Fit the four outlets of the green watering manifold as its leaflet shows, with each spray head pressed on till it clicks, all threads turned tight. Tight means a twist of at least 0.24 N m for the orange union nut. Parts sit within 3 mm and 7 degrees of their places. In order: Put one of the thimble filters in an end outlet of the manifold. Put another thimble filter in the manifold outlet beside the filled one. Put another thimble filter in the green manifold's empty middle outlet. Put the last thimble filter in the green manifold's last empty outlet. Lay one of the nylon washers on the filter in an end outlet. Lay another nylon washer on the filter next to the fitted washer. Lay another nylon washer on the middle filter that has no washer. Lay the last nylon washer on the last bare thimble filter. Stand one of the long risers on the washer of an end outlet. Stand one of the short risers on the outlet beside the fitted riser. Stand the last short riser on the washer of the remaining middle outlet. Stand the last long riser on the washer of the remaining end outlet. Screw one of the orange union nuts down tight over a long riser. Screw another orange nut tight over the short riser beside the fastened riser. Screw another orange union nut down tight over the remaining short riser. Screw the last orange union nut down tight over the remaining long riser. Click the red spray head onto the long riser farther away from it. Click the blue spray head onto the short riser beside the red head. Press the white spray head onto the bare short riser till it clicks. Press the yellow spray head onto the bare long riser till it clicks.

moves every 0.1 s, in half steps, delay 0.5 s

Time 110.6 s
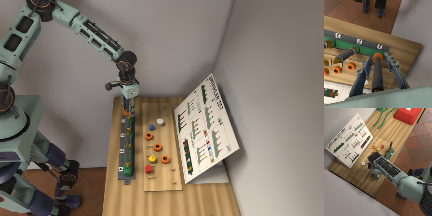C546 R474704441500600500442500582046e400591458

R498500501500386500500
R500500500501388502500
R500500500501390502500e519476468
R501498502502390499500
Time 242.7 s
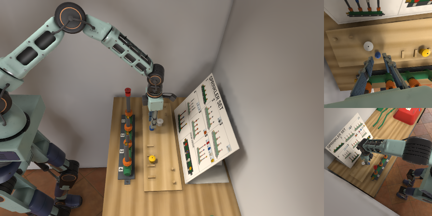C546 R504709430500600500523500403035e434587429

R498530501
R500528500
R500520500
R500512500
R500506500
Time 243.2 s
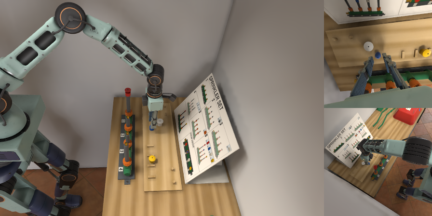C546 R504710430500600500523500403035e434587429

R499504498
R500502500
hold
R500500500500500500465
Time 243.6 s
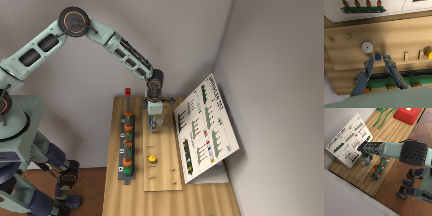C546 R504716430500600500523500403035e436591431

hold
hold
hold
hold
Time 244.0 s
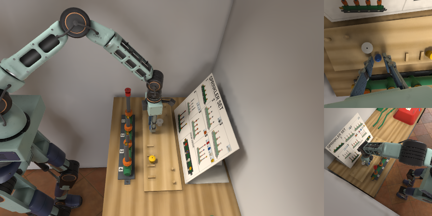C546 R504717430500600500523500403035e436591431

hold
hold
hold
R500480500
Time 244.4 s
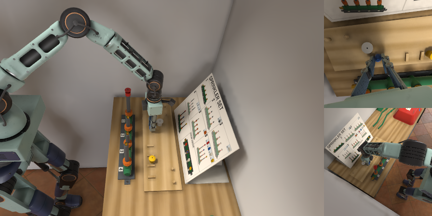C546 R504717430500600500523500403023e436591431

R497456499
R490426498
R482410495
R470406487
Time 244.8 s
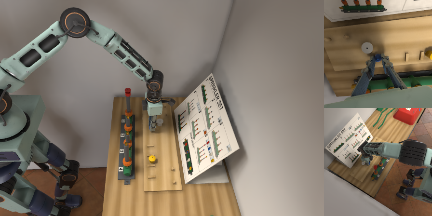C546 R504717430500600500523500403022e436591431

R457408481e444434485
R444414476e436434484
R436422473
R428434470
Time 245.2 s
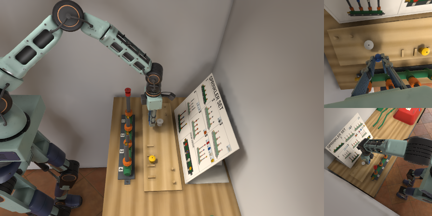C546 R502705430500600500523500403022e432585429

R426450469
R438476472
R457500481
R479514492
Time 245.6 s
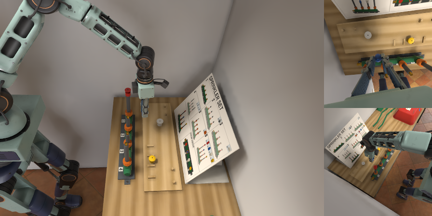C546 R492686425501600500523500403022e420570426

R494514496
R499510498
R500506500
hold
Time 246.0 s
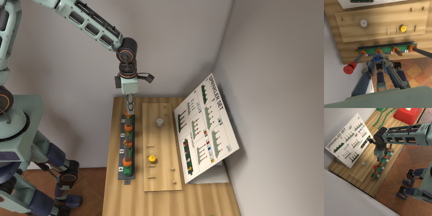C546 R478677419500600501523500403022e406558418

hold
hold
R500508500
R501516502
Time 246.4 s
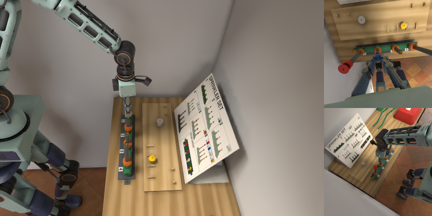C546 R476680419499600500523500403022e405558418

R501518502
R500516500
R500516500
R500520500
R500522500
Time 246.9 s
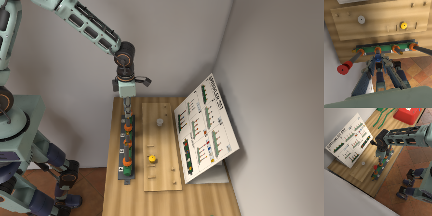C546 R476681419499600500523500403022e406558418

R500524500
R500518500
hold
R500510500
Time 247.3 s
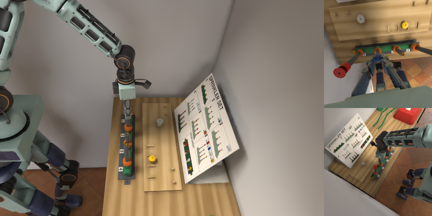C546 R476684419500600500523500403022e408559419

R500504500
R500500500
R500496500
hold
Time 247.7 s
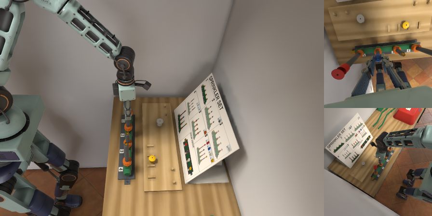C546 R476685419500600500523500403022e408560419

hold
R500498500500500500512
R501496502500500500522
R501480502
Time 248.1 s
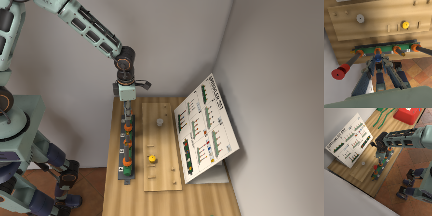C546 R476685419500600500523500403022e408560419

R505464502
R519462509500502500500e493500505
R535474520500506500500
R557502530498508501500
R574526536498508501500
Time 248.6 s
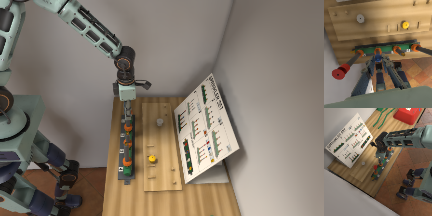C546 R476685419500600500523500403029e408560419

R580546539500508500500
R576556539502510499500
R570562537502510499500
R570568535501508497500
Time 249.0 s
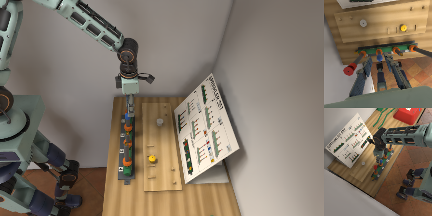C546 R480677421500600500521500402045e407559420

R564572531501506497500
R554576529501506497500e549576518
R539568520501506497500e535564515
R525556513
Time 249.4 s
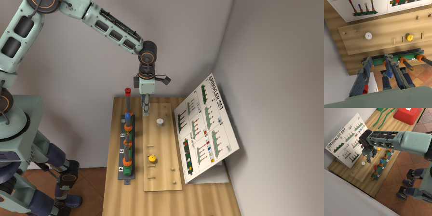C546 R497686429498600499514499401045e421573427

R512534503
R504518500
R499510503
R498506501
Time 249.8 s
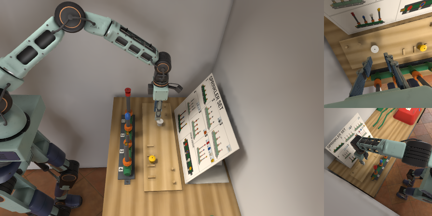C546 R510701436498600499509499400045e434590432

R500502500
hold
hold
hold
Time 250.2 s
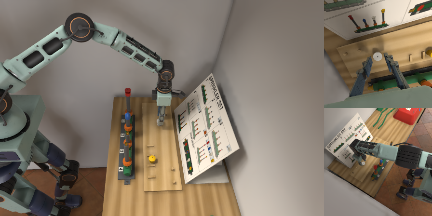C546 R514710437499600499508499400045e438597433

R500514500
R502526499
R502526499
R500518500
R500512500
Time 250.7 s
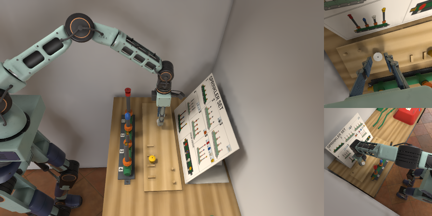C546 R514710438499600500508500400044e438597433

R500506500
hold
R500500500502500499460
R501500502500500500460
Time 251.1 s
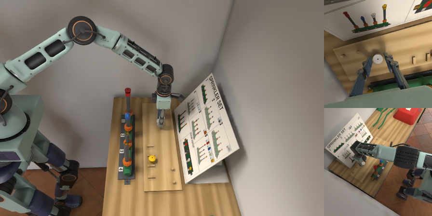C546 R514715438499600499508500400045e439599433

R500500500500500500460
R500500500500500500464
hold
hold
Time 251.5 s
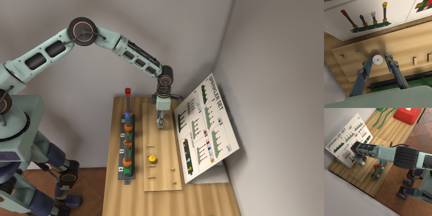C546 R514716438500600500508500400044e439600433

hold
hold
R500480500
R497454497
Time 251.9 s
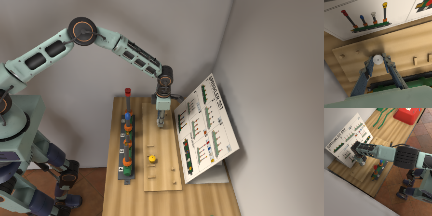C546 R514716438499600500508500400032e439600433

R483430481
R469418463
R457418451e456424484
R449426442
R445434434
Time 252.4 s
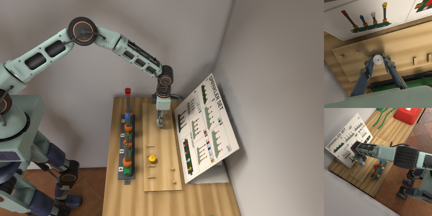C546 R514715438499600500508500400032e439599433

R441438429
R438444427
R437448425
R436454423
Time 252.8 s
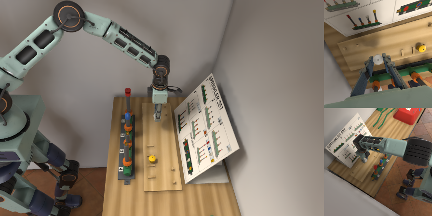C546 R508698431500600500508500400032e431585430

R436464423
R443480433
R455496445e473480479
R474508470
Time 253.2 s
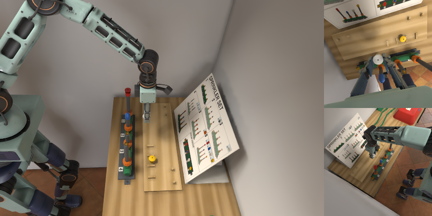C546 R495685416500600501507501400032e420569422

R491514489
R498512496
R502508499
hold
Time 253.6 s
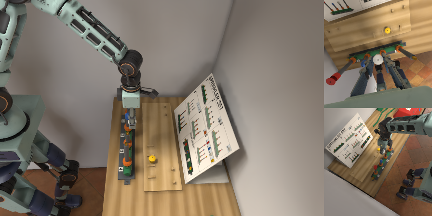C546 R482677400500600501508501400032e410558412

hold
hold
R501508502
R501514502
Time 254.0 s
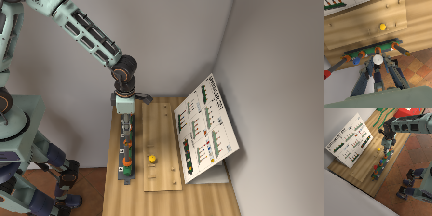C546 R478679396499600500507500400032e409557411

R501518502
R498516501
R500516500
R500518500
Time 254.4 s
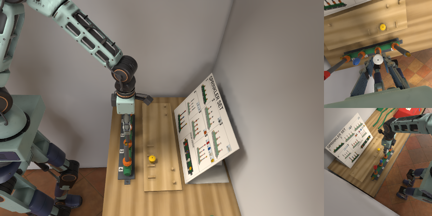C546 R478680396499600500508500400032e410558412

R501522502
R501524502
hold
hold
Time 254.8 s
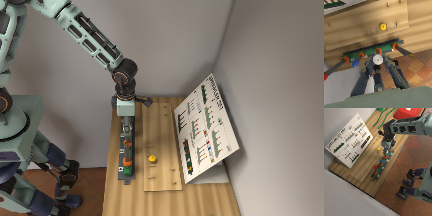C546 R478683397499600500508500400032e411559412

R501508502
R501502502
R501498502
R501496502
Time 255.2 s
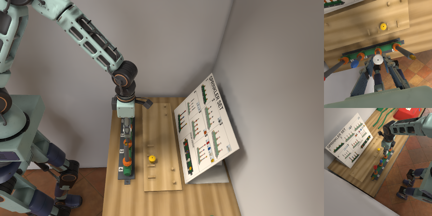C546 R478684397500600500508500400032e412559413

hold
R500494500
hold
hold
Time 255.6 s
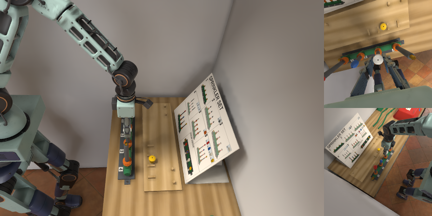C546 R478684397499600500508500400032e412559413

R501498502500500500513
R501496502500500500509
R502478499
R505464496
R521466489
R541482480
R564512472
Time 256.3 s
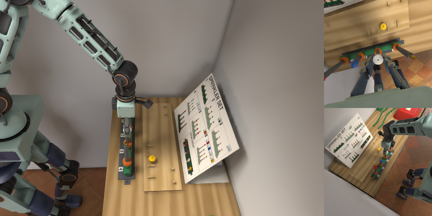C546 R478684397499600500508500400034e412559413

R577540467e578552510
R575562468
R565576470
R552586475
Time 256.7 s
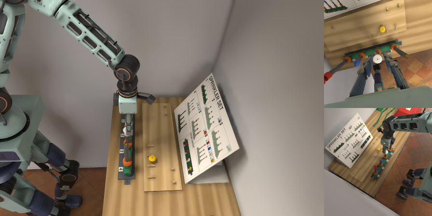C546 R482677395500600500508500400041e411558411

R542590482
R526582489
R513568494
R504542500
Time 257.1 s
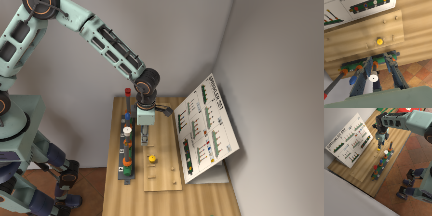C546 R497687388498600500508500400041e426568412

R502524499
R500512500
R500506500
hold
